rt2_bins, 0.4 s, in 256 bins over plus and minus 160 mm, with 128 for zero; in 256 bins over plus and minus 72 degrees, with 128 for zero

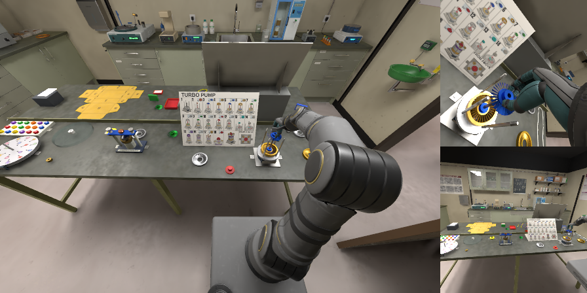R 514 -105 194, 5 0 -100, 100 -2 5, 17, tips 13 23 104, 18 54 105, 4 51 105. Base. Head 0 50. Camera 16 159 688, 64 0 -77, 0 -100 0

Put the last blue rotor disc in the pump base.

0 128 128 113 128 128 128 248 128 128 128 128 128 128 128 128 128 128 128 128 128 128
